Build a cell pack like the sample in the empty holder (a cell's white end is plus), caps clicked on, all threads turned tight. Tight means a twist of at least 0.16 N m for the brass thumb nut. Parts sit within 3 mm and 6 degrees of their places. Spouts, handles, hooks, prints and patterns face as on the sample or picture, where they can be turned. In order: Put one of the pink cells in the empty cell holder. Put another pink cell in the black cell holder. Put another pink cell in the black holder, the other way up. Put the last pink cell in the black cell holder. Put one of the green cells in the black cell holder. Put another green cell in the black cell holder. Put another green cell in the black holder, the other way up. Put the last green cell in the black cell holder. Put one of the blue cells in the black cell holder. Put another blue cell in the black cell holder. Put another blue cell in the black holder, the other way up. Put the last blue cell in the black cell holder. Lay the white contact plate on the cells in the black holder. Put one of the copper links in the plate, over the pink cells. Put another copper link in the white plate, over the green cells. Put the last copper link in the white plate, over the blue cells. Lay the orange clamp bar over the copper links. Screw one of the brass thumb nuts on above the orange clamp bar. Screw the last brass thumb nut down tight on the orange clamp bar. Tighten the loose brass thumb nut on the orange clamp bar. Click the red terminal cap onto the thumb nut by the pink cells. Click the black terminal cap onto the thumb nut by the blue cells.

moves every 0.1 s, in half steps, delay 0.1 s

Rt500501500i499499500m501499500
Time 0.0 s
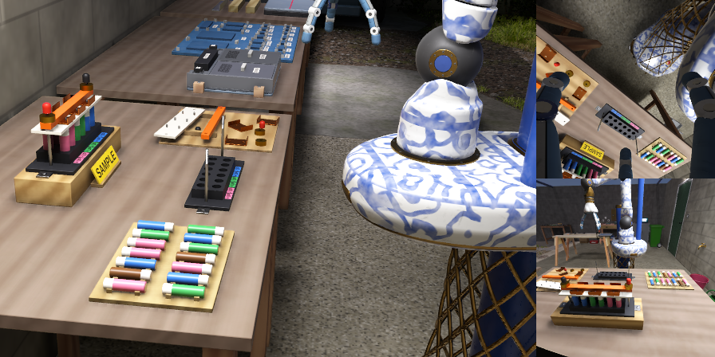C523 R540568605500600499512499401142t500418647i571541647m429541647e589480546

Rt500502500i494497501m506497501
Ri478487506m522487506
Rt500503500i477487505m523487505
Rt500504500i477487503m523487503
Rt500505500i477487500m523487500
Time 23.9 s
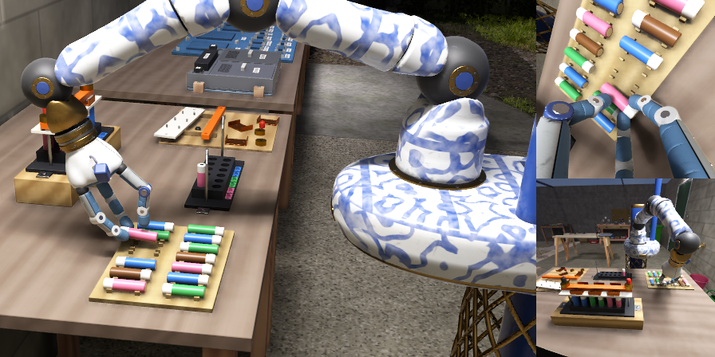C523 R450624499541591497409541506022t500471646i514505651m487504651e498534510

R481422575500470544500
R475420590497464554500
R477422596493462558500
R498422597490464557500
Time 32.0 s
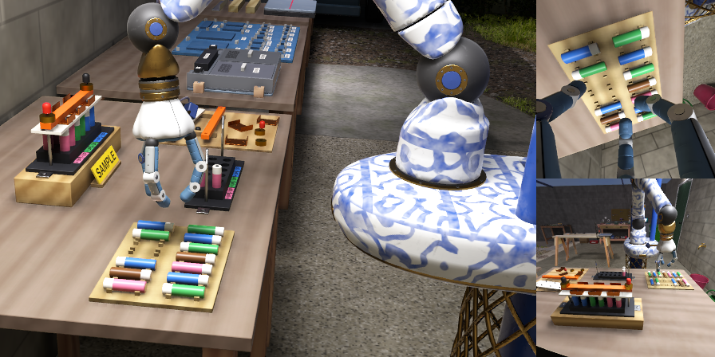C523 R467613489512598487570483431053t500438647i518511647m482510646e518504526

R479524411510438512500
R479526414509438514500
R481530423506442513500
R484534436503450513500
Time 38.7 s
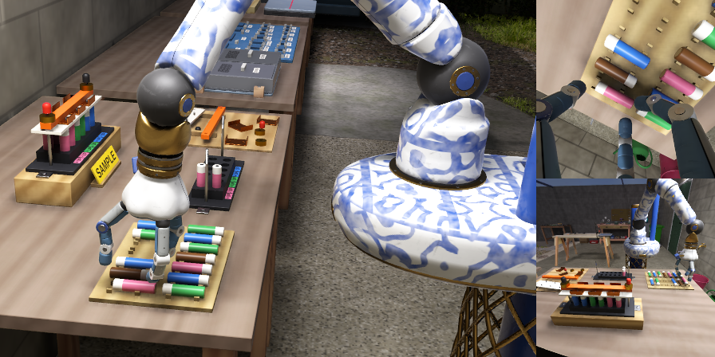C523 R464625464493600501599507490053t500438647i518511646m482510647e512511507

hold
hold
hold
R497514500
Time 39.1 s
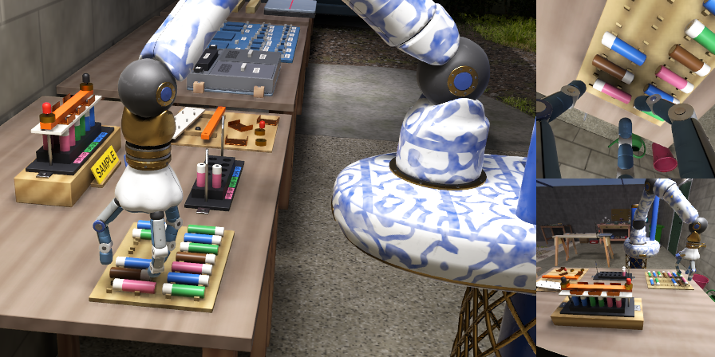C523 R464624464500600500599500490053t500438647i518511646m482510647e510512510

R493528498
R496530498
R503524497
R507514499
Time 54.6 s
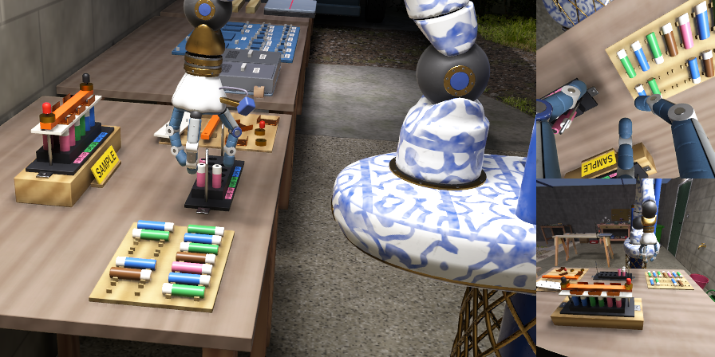C523 R475609510495600497407494463053t500439647i519511647m482510647e536490516

R489540385502546496500
R491540391500544497500
R493542403500542497500
R495542421500536497500
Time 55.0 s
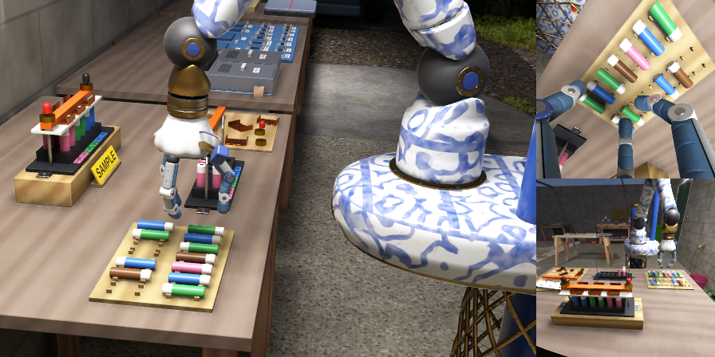C523 R473618487498600500400498495053t500439647i519511647m482510647e529497501

R497536446500526497500
R499528464499518498500
R500516484499510498500
hold
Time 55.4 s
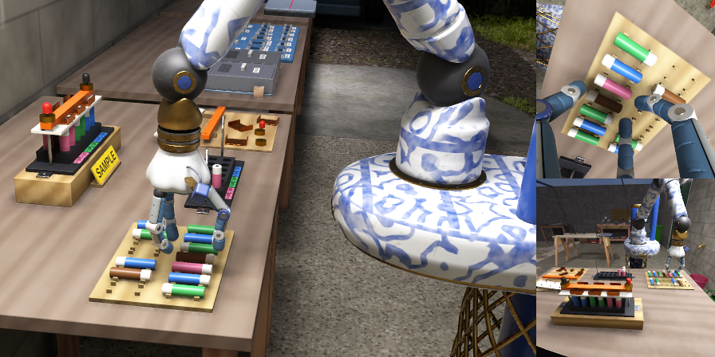C523 R473624478500600500400500510053t500439647i519511647m482510647e525502494

hold
hold
R507514499
R510528497
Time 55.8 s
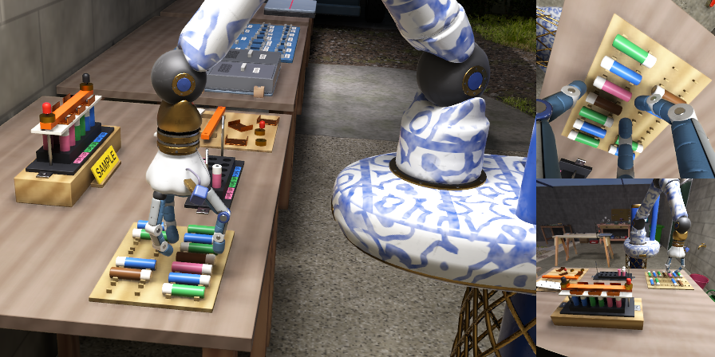C523 R473625479500600500400500510053t500439647i519511647m482510647e525502494

R506530498
R500524500500498500500
R494516502
R488506502
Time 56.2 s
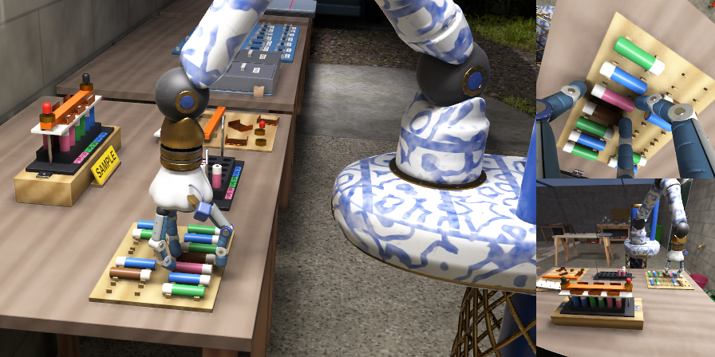C523 R474630478500600500400500509053t500439647i519511647m482510647e523504493

R480500501
R473500501
R471500503
R477500503499500498500
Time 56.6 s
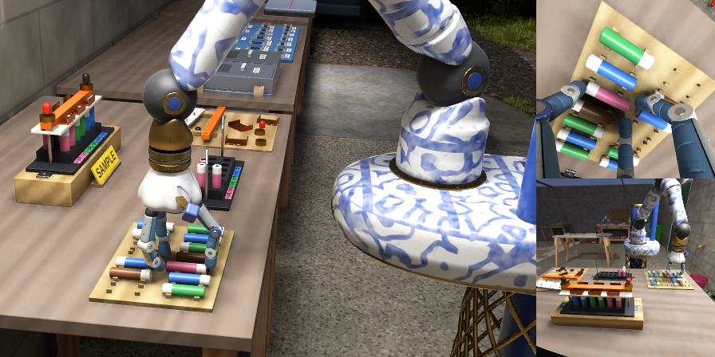C523 R468631479500600500400500509053t500438647i519511647m482510647e519507493

R500498500498500488500t500499500
R520498499498500478500t500500499
R516504500499500473500t500500499
R501510502498500468500t500501500
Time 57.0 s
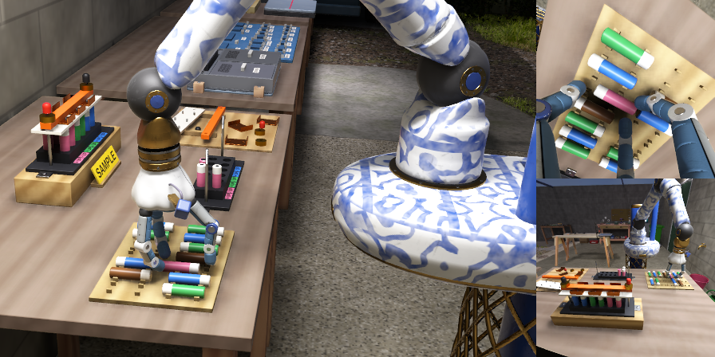C523 R470631479514599499401514509054t500438646i519511647m482510647e516510495

R493510501496500467500t500500501
R494506499498502468500
R500504500498502481500
R503504500499500493500i499501500
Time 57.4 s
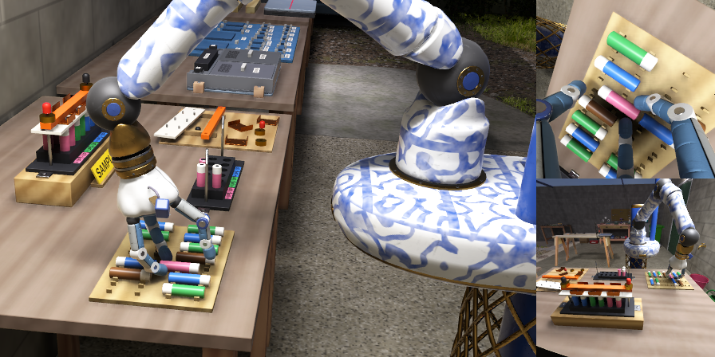C523 R470632478533594497406533509053t500438647i518509646m482510647e509518497

Ri499502500
Ri499504501
Ri499505501
Ri500504501
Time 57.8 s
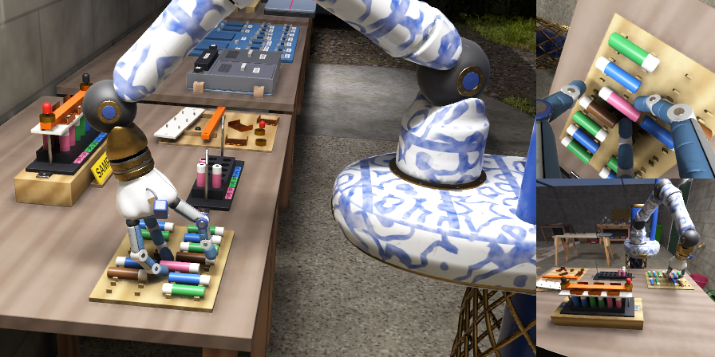C523 R470632479534594497406534508053t500438647i517512647m482510647e507520497

Ri501502500
Ri502499500
Rt500519500i503499500m509495501
Rt500526500i491492500
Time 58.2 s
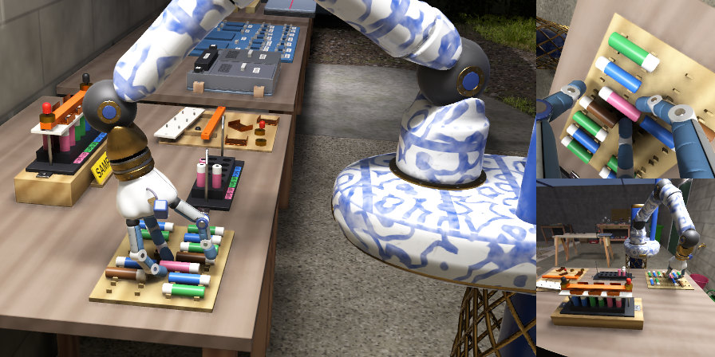C523 R470632479534594497406534508050t500443647i519512647m483509647e507520497

Rt500521499i492494500m510495499
Ri490494499m510495497
Ri489495498m514494495
Ri488496498m514495495
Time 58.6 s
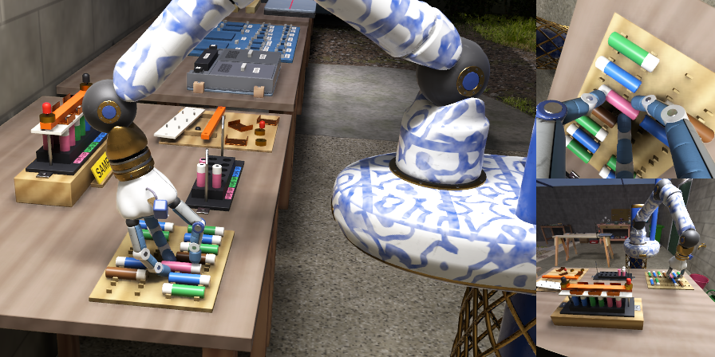C523 R470632479534594497406534508028t500464646i515507649m488504648e508520497

Ri486497497
Ri485497496
R502502499m514499495
hold
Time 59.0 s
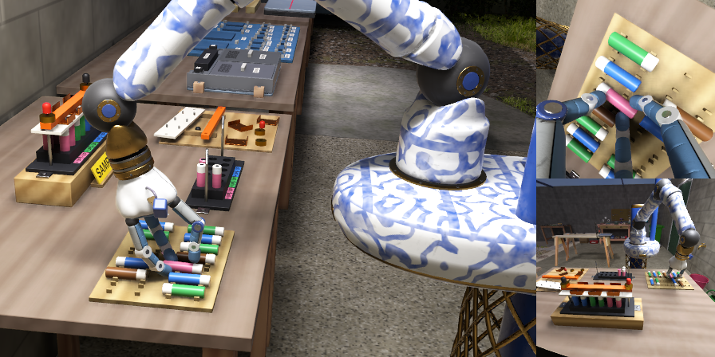C523 R470632479534594497406534508027t500464646i514506651m487502649e508520497

hold
R503492500
R501480502
R500462513501496507500
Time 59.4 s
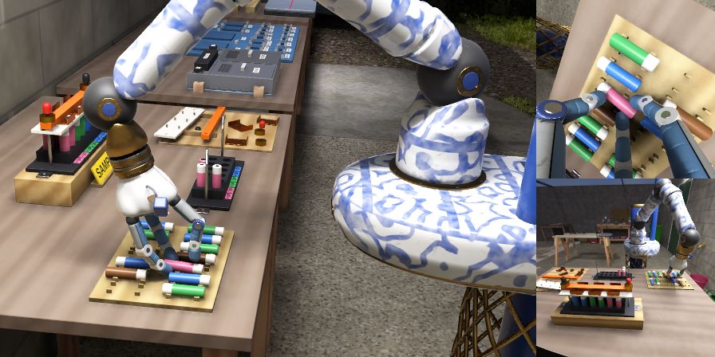C523 R470630479534594497406534508027t500464646i515507652m488502649e508519497

R496446529501488514500
R482434561500474526500
R465432590498460535500
R452432609494452543500
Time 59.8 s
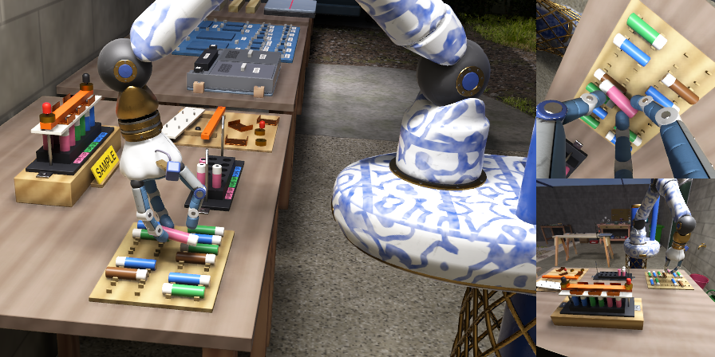C523 R467619488520598500402520495027t500464646i515507652m489501649e515509501

R446432618491448546500
R458434619488450546500
R472434621483452545500
R498436618478460543500
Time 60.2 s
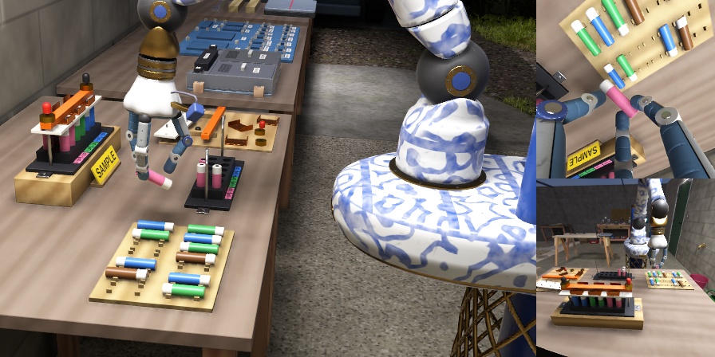C523 R455603516482598490412480456027t500464646i515507652m489501649e531493523

R523442618476468543500
R554458614473474540500
R575476612472480538500e583490587
R590508607471486537500e569508591
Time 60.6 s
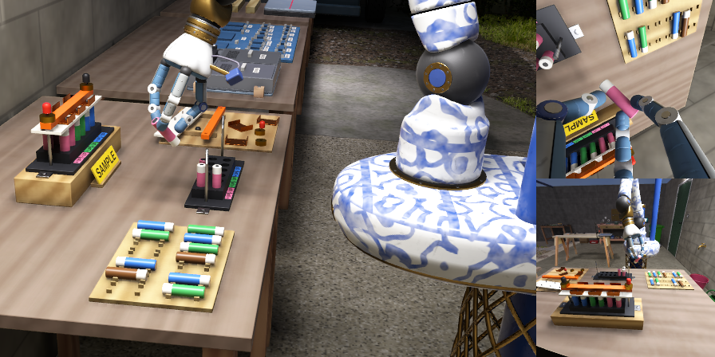C523 R464594540458585467433447448027t500464646i515507652m489501649e550488543

R596536600469488535500
R588558583470488532500
R570570561474488529500
R543574534482490519500
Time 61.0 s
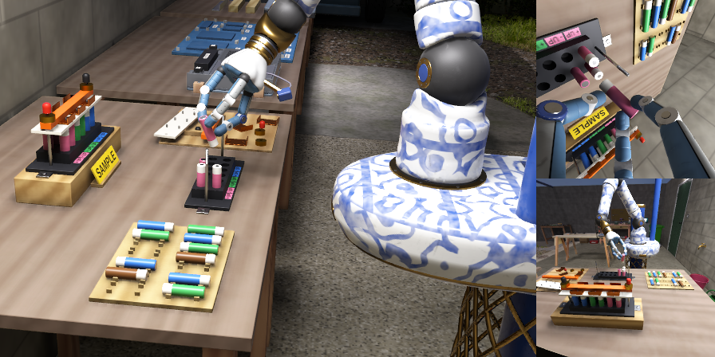C523 R481603557443563447454422457027t500464646i515507652m489501649e561499568

R520570515489492512500
R504556502
R499540498
R500520500
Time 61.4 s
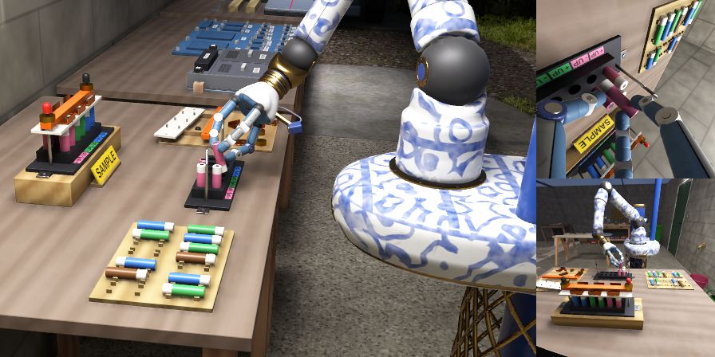C523 R484614559441557442460418460027t500464646i515507652m489501649e561509580

R500506500
hold
hold
hold
hold
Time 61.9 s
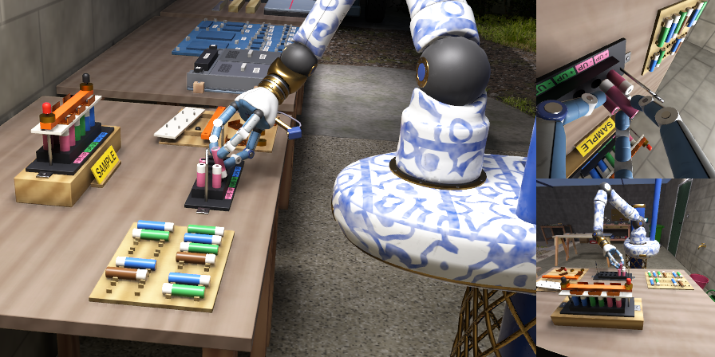C523 R484616559442557442459418460027t500464646i515507652m489501649e560511581

R501504502508500504500
R501508502516500507500
R501508502513500507500
R500506500508500504500
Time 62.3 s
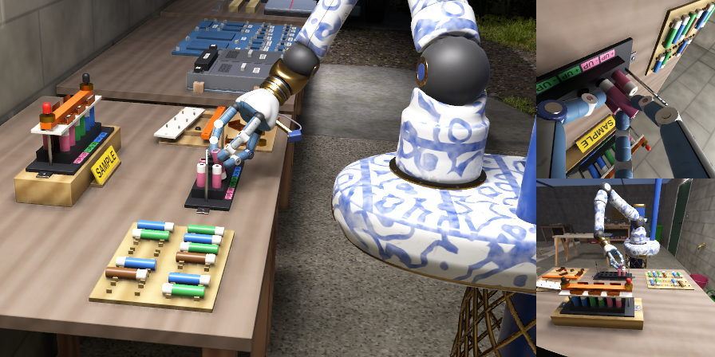C523 R484617559440559447462420454027t500464646i515507652m489501649e562511581

R496506498
R493506498
R490506498
R492506499
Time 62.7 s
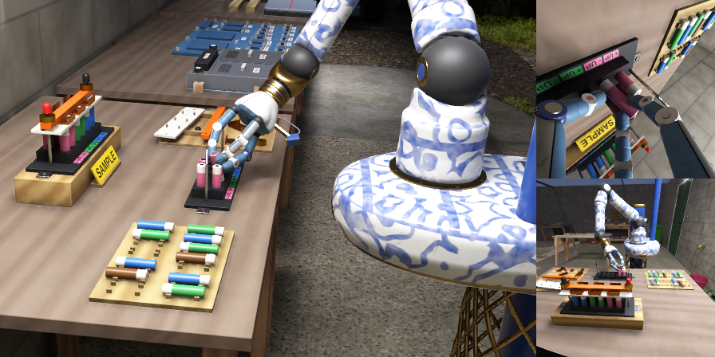C523 R482619559439560448463420452027t500464646i514508652m489501649e562512582

R496508498
R500508500
R500506500500500500500
hold
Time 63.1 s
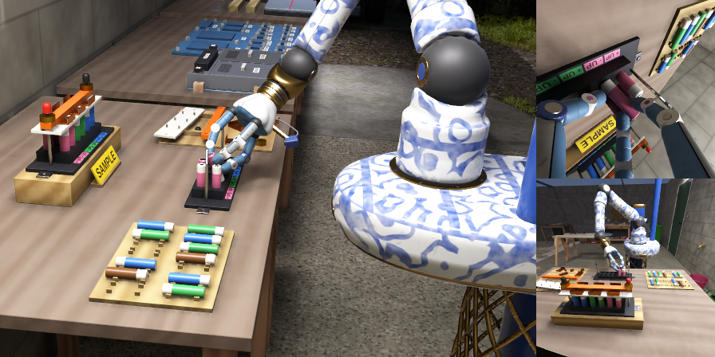C523 R482620559439559448463420452028t500464646i513511652m488503649e562513583

hold
R502498499
R502494499
R502490499
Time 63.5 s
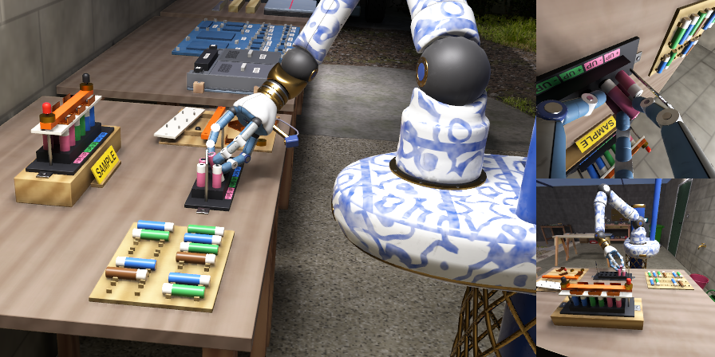C523 R482619559439559448463420452027t500464646i514509652m489502649e562513583

R502488499
R500490500
hold
hold
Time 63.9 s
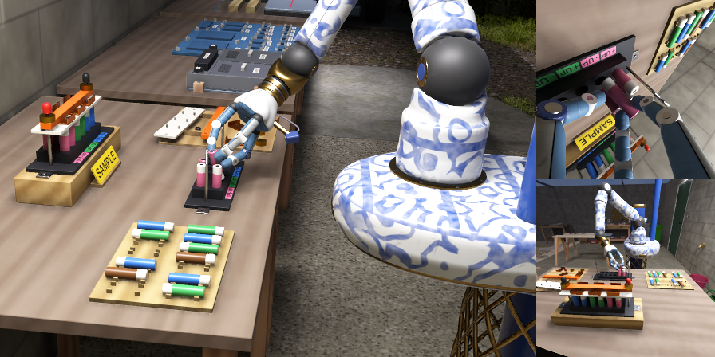C523 R482617559439560448463420452027t500464646i515509652m489501649e562511581

hold
hold
hold
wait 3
R505498503504500492500
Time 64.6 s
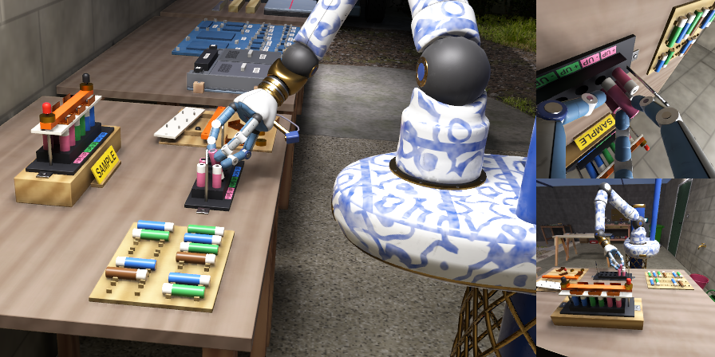C523 R482617559439560448463420452027t500464646i515509652m489501649e562511581

R509496505509500485500
R508496504510500487500
R504500502507500492500
R500504500502500496500
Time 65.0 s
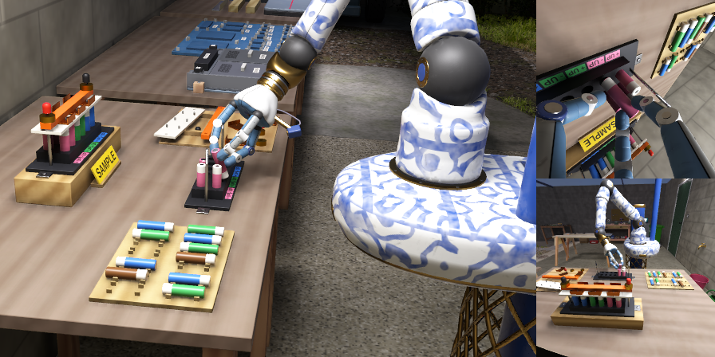C523 R484617559444566451457426449027t500464646i515509652m489501649e560507577

R494506499
R492506499
R492506499
R497506500
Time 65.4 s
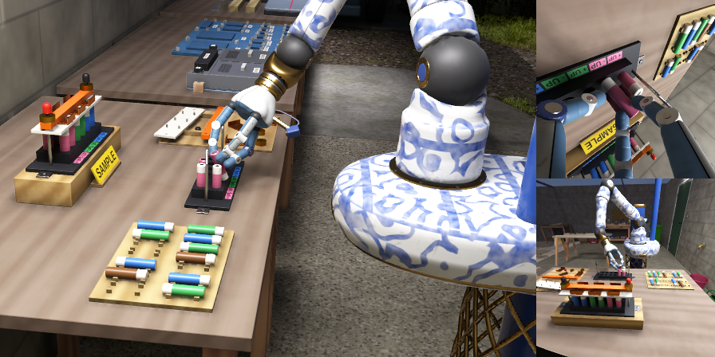C523 R483619559445568451456427448027t500464646i515509652m489501649e558507577

R502506499
hold
hold
R500502500
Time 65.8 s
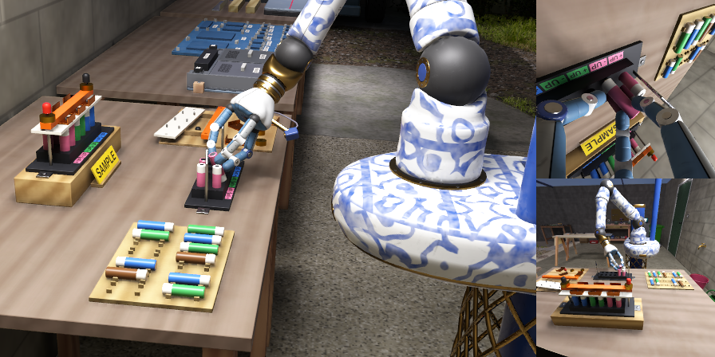C523 R483619559445568451456427448027t500464646i514509652m489501649e558508578

hold
hold
R503496500
R503490500
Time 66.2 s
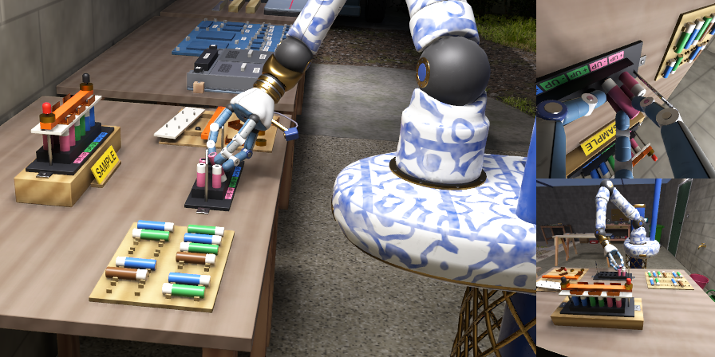C523 R483619559445568451456427448027t500464646i514510652m489501649e558508577

R503488500
R502488499
R500492500
R500496500
